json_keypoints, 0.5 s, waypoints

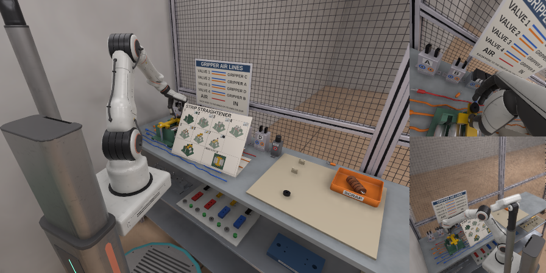R 682 156 141, 0 0 -100, 81 -59 0, 36, tips 22 38 177, 33 95 178, 9 96 178, -14 57 94, -30 56 84. Base. Camera -408 -561 640, 80 39 -45, 43 -90 -2
{"arm": {"points": [681.8, 156.8, 261.4, 658.7, 173.0, 141.4, 704.4, 140.0, 141.4], "thumb": [21.5, 37.6, 176.5], "index": [33.5, 95.2, 178.0], "middle": [8.9, 95.5, 177.7], "ring": [-14.1, 57.1, 93.9], "little": [-30.3, 55.6, 84.4]}, "base": [0.0, 0.0, 0.000]}

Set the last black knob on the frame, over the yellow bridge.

{"arm": {"points": [664.9, 36.3, 393.5, 638.3, 54.4, 273.5, 690.6, 16.2, 273.6], "thumb": [21.4, 33.7, 176.5], "index": [33.4, 99.2, 178.0], "middle": [8.9, 99.5, 177.7], "ring": [-14.2, 57.1, 94.0], "little": [-30.0, 55.7, 84.4]}, "base": [-0.1, 0.0, 0.000]}
